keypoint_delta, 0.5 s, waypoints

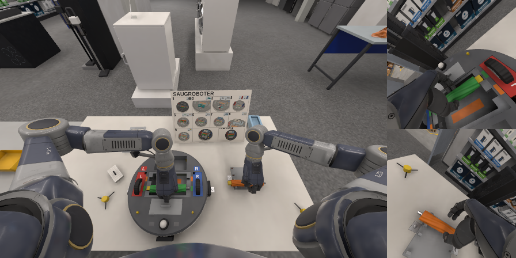R 254 607 173, 0 100 1, -1 1 -100, 38, tips 15 20 124, 24 73 125, 7 74 125, -10 40 66, -21 39 60. L -107 574 135, 6 100 7, 0 -7 100, 24, tips 15 -28 124, 24 -66 125, 6 -67 125, -10 -43 56, -22 -42 51. Base. Head 0 52. Camera 666, 0 79 61, 100 0 0

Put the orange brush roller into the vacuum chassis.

R500523502500500493501500508t500504500i500496500m500495500r500500499l500500500 L500500500501500505501500496t500503500i500498500m500498500r499500500l501501501 B500500500
